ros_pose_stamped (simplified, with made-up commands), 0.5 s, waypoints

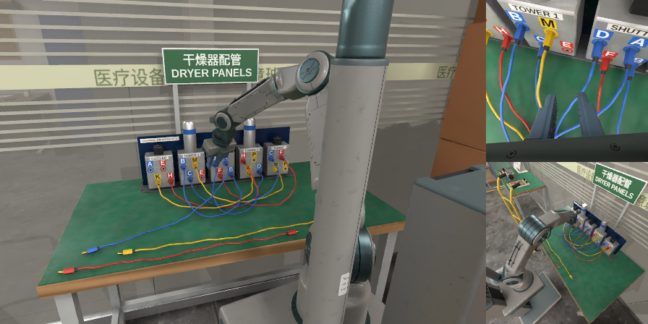R 672 60 137, 50 10 -86, 19 -98 -1, 24. Camera -305 373 535, 85 -38 -36, -41 -91 1
pose: {position: {x: 0.6718, y: 0.0599, z: 0.1366}, orientation: {x: -0.961, y: -0.093, z: -0.261, w: 0.028}}
gripper: {position: 0.0236}

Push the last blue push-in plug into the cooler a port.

pose: {position: {x: 0.5930, y: 0.2292, z: 0.1071}, orientation: {x: -0.901, y: -0.348, z: -0.242, w: 0.095}}
